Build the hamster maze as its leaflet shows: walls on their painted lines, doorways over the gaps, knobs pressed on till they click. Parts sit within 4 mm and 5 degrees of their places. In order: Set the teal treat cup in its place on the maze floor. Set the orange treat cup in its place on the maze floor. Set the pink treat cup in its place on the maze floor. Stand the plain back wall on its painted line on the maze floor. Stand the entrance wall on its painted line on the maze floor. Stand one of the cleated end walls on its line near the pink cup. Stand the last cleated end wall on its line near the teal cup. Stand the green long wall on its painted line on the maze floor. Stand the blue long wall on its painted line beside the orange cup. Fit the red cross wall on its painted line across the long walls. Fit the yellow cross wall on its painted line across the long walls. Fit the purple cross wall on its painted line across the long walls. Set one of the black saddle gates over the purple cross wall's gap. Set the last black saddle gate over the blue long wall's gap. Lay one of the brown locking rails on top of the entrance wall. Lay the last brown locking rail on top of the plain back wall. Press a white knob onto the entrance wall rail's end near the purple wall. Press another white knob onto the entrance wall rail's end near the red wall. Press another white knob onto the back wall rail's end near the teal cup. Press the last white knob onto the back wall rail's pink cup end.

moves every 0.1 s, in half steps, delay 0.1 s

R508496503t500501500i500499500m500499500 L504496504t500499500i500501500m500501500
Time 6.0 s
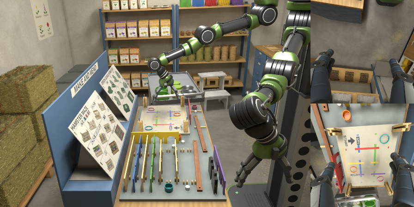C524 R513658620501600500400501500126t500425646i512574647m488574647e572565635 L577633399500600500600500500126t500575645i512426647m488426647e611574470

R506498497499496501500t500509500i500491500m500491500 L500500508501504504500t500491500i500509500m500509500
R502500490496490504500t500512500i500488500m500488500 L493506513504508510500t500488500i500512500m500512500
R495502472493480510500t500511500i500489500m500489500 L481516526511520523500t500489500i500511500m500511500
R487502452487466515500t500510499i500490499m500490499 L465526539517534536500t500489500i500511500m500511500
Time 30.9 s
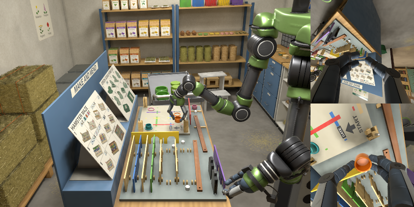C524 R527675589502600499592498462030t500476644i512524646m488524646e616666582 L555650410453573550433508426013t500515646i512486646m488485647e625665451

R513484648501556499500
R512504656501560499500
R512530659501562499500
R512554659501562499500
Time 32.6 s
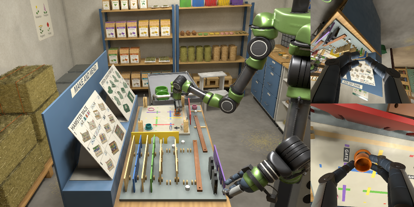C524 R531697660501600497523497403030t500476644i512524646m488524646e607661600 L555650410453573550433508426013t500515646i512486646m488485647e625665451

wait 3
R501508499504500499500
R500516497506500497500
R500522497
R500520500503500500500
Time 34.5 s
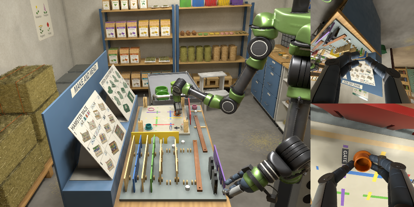C524 R531701659501600500523500403033t500475645i512525646m488525646e607662599 L555650410453573550433508426013t500515646i512486646m488485647e625665451

Rt500492500i500508500m500508500
hold
Rt500494500
Ri500503500m500503500
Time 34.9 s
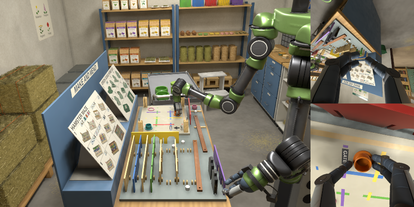C524 R531701659501600500523500403047t500467645i512532646m488532646e607662599 L555650410453573550433508426013t500515646i512486646m488485647e625665451

hold
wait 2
R503484500t500499501
R503466500
R507436504500502500500
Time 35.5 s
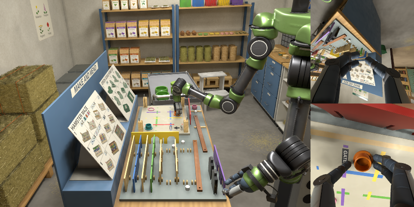C524 R531699659501600500523500403052t500465645i512534646m488534646e607662599 L555650410453573550433508426013t500515646i512486646m488485647e625665451

R517414512
R537400531500508500500
R562404551497512500500
R588428573497518500500
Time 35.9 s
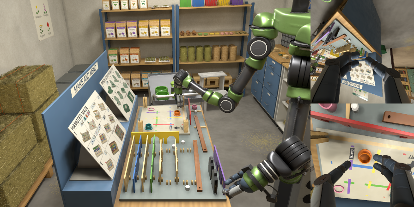C524 R535685663501600500520500402052t500465646i512534646m488534646e606661601 L555650410453573550433508426013t500515646i512486646m488485647e625665451

R608454588497522500500
R617482595497524500500
R616502594497524500500
R601528581499522501500
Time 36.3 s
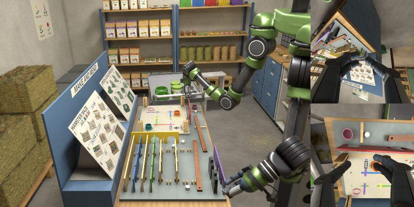C524 R553678678501600498507498400052t500465646i512534646m488534646e609660607 L555650410453573550433508426013t500515646i512486646m488485647e625665451

R579552563500518500500
R551570540
R528576521500506500500
R513562507
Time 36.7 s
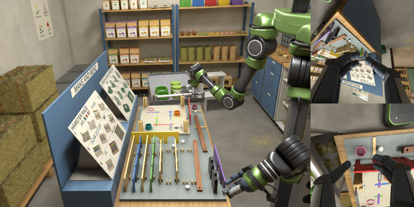C524 R565687689500600497497497400052t500465646i512534646m488534646e614661610 L555650410453573550433508426013t500515646i512486646m488485647e625665451

R504542502
R503522500
R503512500
hold
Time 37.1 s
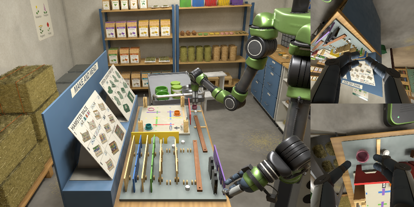C524 R566695689500600497496497400052t500465646i512534646m488534646e616662608 L555650410453573550433508426013t500515646i512486646m488485647e625665451

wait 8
R501498499
hold
hold
R501508499
R501518499
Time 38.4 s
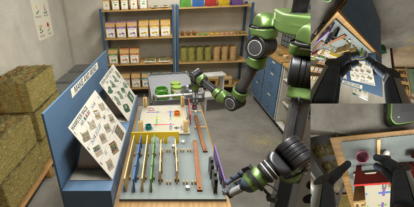C524 R566695689500600497496497400052t500465646i512534646m488534646e616662608 L555650410453573550433508426013t500515646i512486646m488485647e625665451

R503534497
R501544499
R501544499
R503534500
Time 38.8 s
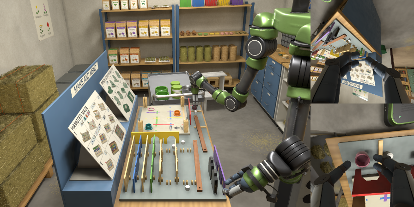C524 R566701689500600497496497400052t500465646i512534646m488534646e617663607 L555650410453573550433508426013t500515646i512486646m488485647e625665451

R503518500
hold
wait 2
Rt500509500i500492501m500492501
Rt500512500i500488501m500488501
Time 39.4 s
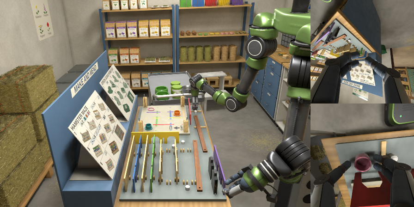C524 R566705689500600497496497400052t500465646i512534646m488534646e618663606 L555650410453573550433508426013t500515646i512486646m488485647e625665451

Rt500512500i500488500m500488500
Rt500504499i500497499m500497499
Rt500507498i500495498m500495498
Rt500511496i500493497m500493497
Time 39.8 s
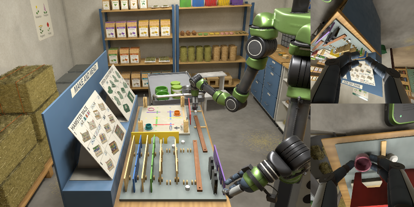C524 R566705689500600497496497400033t500474646i512525647m488525647e618663606 L555650410453573550433508426013t500515646i512486646m488485647e625665451

Rt500511497i500492498m500491498
R501500499i500492498
hold
hold
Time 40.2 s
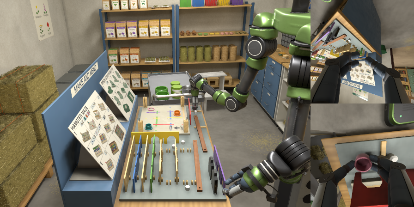C524 R566705689500600497496497400031t500476645i512524646m488524646e618663606 L555650410453573550433508426013t500515646i512486646m488485647e625665451

R503500500
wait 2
R500486500
R500470500
R500442500
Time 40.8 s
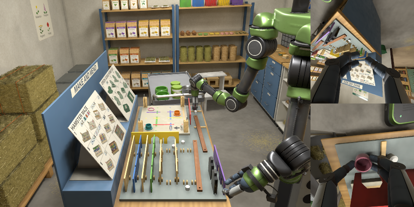C524 R566705689500600497496497400031t500476645i512524646m488524646e618663606 L555650410453573550433508426013t500515646i512486646m488485647e625665451

R501418499
R497398500
R489388497500498500500
R466388493500496500500
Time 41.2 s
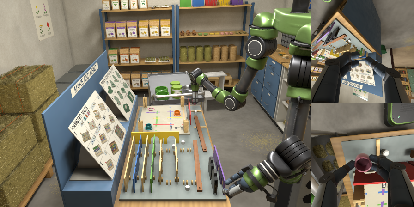C524 R566690689500600497496497400031t500476645i512524646m488524646e615661609 L555650410453573550433508426013t500515646i512486646m488485647e625665451

R440392488500494500500
R407412480499490499500
R380436475499488499500
R364464472500486500500
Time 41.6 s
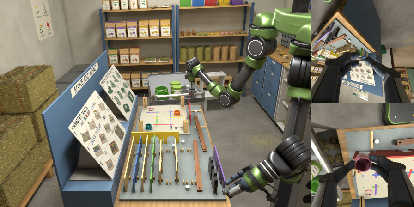C524 R554672687500600497501497400031t500476645i512524646m488524646e604656615 L555650410453573550433508426013t500515646i512486646m488485647e625665451

R357482470500484500500
R355494469499484501500
R355498469499484501500
R355502469500484503500
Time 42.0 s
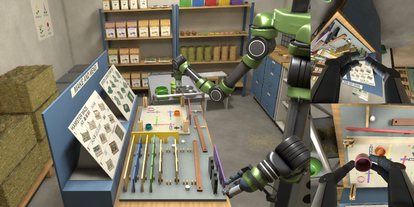C524 R531669682501600497509497400031t500476645i512524646m488524646e593650617 L555650410453573550433508426013t500515646i512486646m488485647e625665451

R357510470501484501500
R368526473501486501500
R386542475500488503500
R417544482500492503500
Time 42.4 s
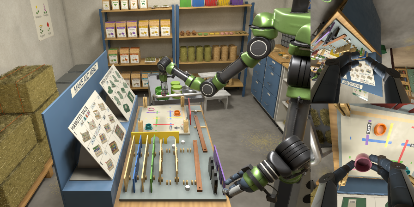C524 R503672676502600497519497402031t500476645i512524646m488524646e576637617 L555650410453573550433508426013t500515646i512486646m488485647e625665451

R448536489500494503500
R475520496
hold
hold
